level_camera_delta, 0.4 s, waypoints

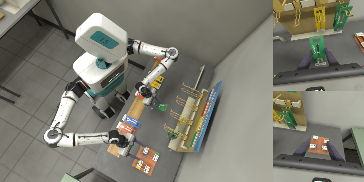R 85 1095 -10, 63 71 -31, -44 0 -90, 73. L 237 1160 317, 61 73 -30, -46 1 -89, 54. Base. Camera 1311, 5 93 35, 100 -5 0

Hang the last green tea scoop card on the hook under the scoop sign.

R500500500500500500500 L486481385473499449497 B500500500
